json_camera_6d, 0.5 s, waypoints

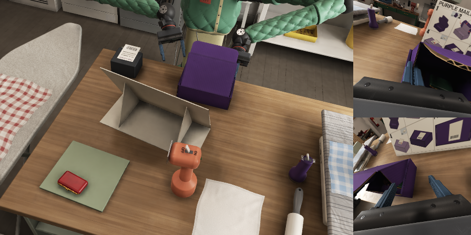R -13 -278 1491, 17 98 -9, -98 18 10, 84. L 252 -188 1465, -25 90 -36, -97 -25 4, 2. Base. Camera 1060, 9 -65 -75
{"right": {"position": [-0.013, -0.278, 1.491], "rotation": [-0.113, -0.069, -0.991, -0.978, 0.181, 0.099], "gripper": 0.084}, "left": {"position": [0.252, -0.188, 1.465], "rotation": [0.051, -0.357, -0.933, -0.968, -0.249, 0.042], "gripper": 0.002}, "base": [0.000, 0.000, 0.000]}

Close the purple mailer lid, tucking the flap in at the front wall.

{"right": {"position": [-0.027, -0.244, 1.454], "rotation": [-0.080, 0.154, -0.985, -0.868, 0.475, 0.145], "gripper": 0.084}, "left": {"position": [0.251, -0.188, 1.466], "rotation": [0.053, -0.357, -0.933, -0.967, -0.250, 0.041], "gripper": 0.000}, "base": [0.000, 0.000, 0.000]}
